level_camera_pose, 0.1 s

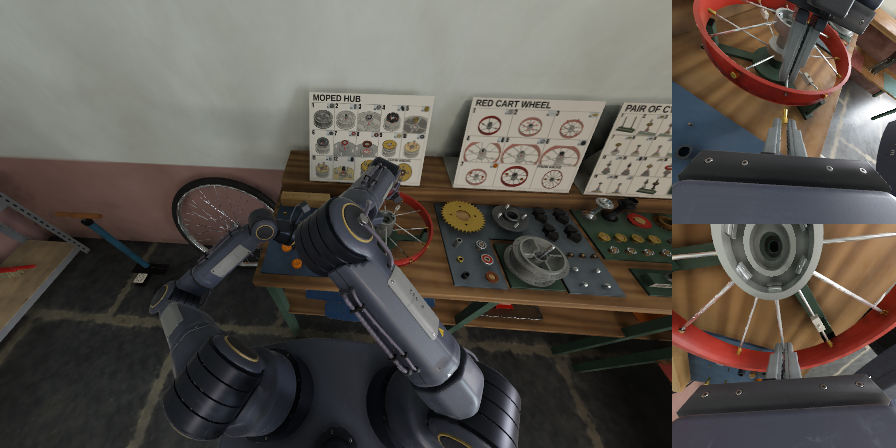R 59 598 430, -27 96 -13, 42 -1 -91, 2. L -17 618 395, 77 63 11, 36 -27 -89, 8. Base. Head 5 52. Camera 679, 0 79 62, 100 0 0
R515649358473596487542499409002 L496654349577563511536473411008 B500500500 E500500

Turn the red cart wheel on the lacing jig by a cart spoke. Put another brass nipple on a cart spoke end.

R514649357473596487542500409000 L497654349577563512536473411000
